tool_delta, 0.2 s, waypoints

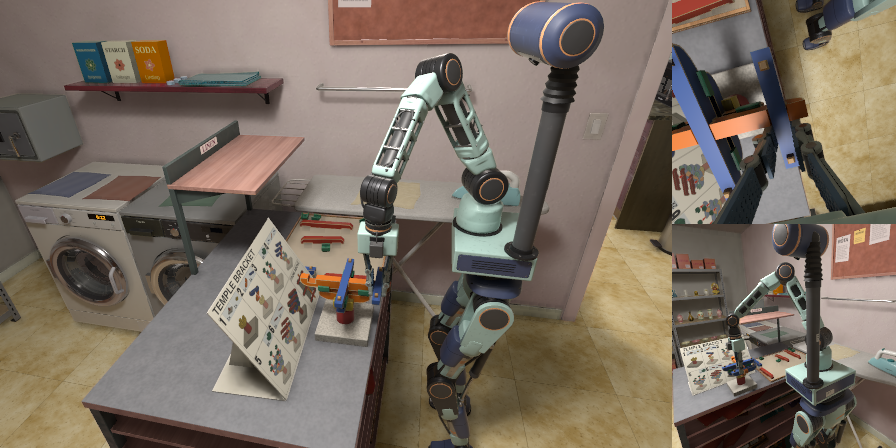R 88 671 823, 1 100 0, 98 -1 -19, 19. Base. Camera 844, -2 50 87, 100 3 0

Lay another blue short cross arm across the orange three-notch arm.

R500500500500500500517 B500500500
